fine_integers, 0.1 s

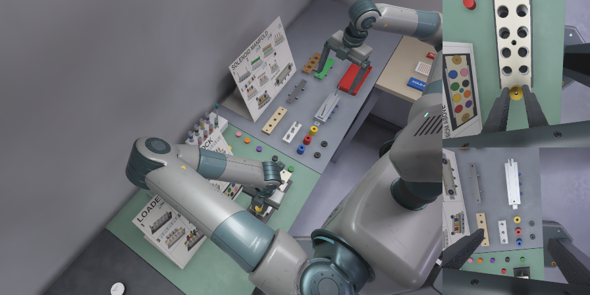R 405 -433 323, 0 0 -100, -100 8 0, 128. L 326 55 91, 0 0 -100, -97 -25 0, 26. Base. Camera 153 405 1095, 38 -37 -85, -71 -70 -1
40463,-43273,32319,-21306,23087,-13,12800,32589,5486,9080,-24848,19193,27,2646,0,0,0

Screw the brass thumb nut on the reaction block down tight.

40446,-43293,32317,-21304,23083,-9,12800,32576,5471,9234,-17416,26118,38,0,-13,-21,-2
